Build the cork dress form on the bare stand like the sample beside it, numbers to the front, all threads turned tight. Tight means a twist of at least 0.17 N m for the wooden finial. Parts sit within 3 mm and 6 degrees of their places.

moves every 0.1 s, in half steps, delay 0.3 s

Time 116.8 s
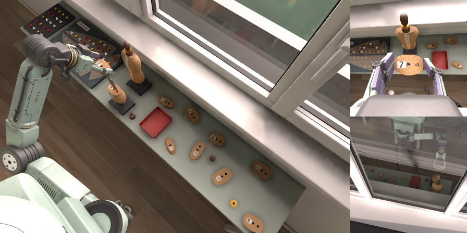C566 R424666377532584545574508433071e368674292

hold
hold
hold
R500512500
R500520498
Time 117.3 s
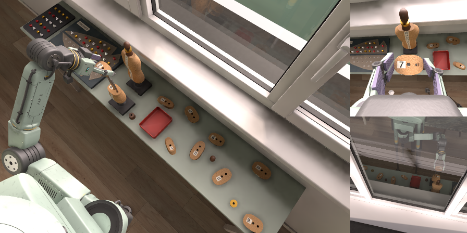C566 R424670378531584545574508433071e368676291

R500516498
hold
hold
hold
R500526500496500500500
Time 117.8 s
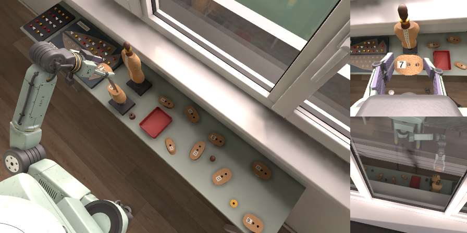C566 R424672377531584545574508433071e367679291

R500552502492500499500e496524498
R500570502e494536496
R500574500e491544489
R500578500
R498576500
R498574500e493548483
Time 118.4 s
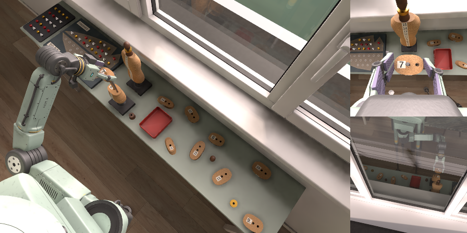C566 R424684378532585542574506433071e366686289

R500572500e495538486
R500554500
R500534500
R500516498
hold
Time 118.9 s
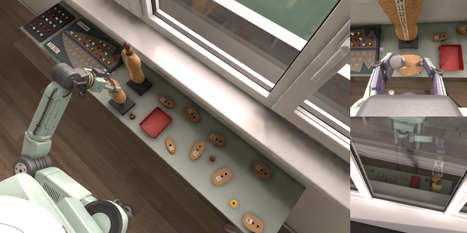C566 R424704378532585542574506433071e364699285

R500500500
hold
R500500500500500500511
hold
hold
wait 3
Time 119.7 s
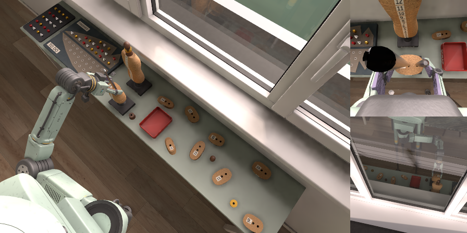C566 R424707378532585542574506433071e364700285

R496498498
R482486480
R469474457500500500509
R483470432498498500500
R516476421498494500500e479492458
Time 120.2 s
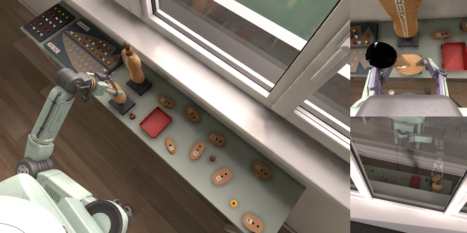C566 R424706377532585542574506433082e364700285

R560494425498492500500e490492479
R593512435498492502500e502494506
R611524445498492500500e512492527
R614526449498492500500e515492539
R614528449498494500500e524488552
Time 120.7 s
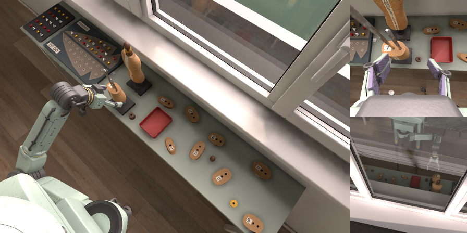C566 R428701359529585543577506437091e360699276

R614530451498496500500e531482561
R612528455498496498500e541476567
R616530455500496498500
R616530459500496498500
R615530463500496498500
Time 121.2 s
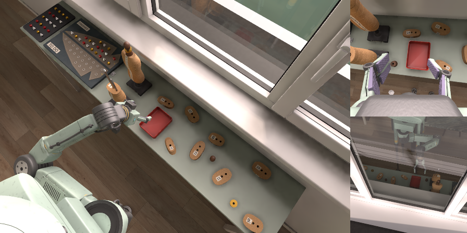C566 R462709344526586544581505442091e368694291

R617532469e589476587
R617532471500498498500e602476584
R617530473500498498500e612486577
R621530474500498498500e625490570
R618532475500498498500
